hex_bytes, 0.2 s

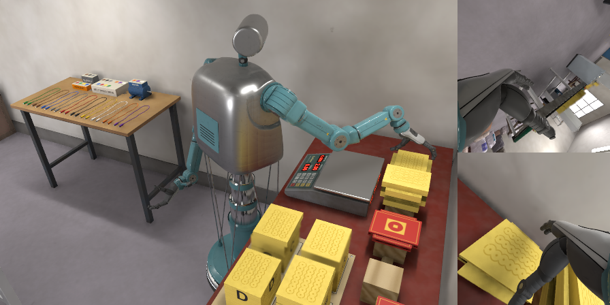R 744 974 1402, 0 100 -2, 88 -1 -47, 96, tips 15 -37 106, 21 130 107, 4 130 108. L -457 1194 1475, -78 -39 -49, 32 -92 23, 96, tips 15 12 123, 21 -106 124, 4 -106 125. Base. Camera 1933, -4 54 84, 100 7 0

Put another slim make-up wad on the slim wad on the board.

8A282D904800800800000800800800800800800800800800800800800800800800000800800800800800800800800800800800800
